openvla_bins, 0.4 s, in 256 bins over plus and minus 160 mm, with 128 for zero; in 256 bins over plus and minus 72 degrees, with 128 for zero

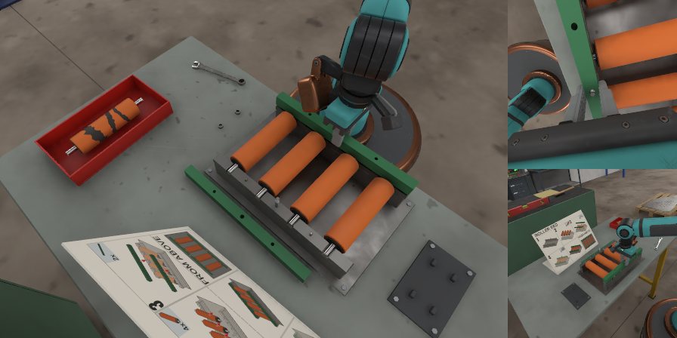R 186 -70 684, 2 51 86, -69 63 -35, 22. Camera 650, -2 -50 -86

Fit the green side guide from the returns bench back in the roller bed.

128 128 128 128 128 128 1
